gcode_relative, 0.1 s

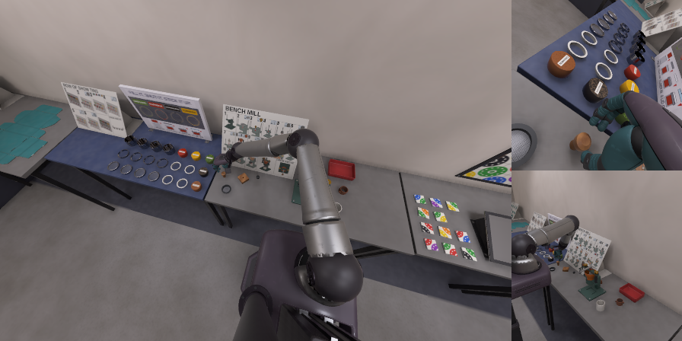R 457 493 866, 0 0 -100, -2 100 0, 36, tips 15 21 125, 24 72 125, 6 72 125, -10 40 66, -22 39 59. Base. Camera 9 174 1716, 50 13 -85, 26 -97 0

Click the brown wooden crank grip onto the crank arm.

G91 G1 X0.0 Y0.3 Z-7.7 A0.0 B0.0 C0.0 S35.8
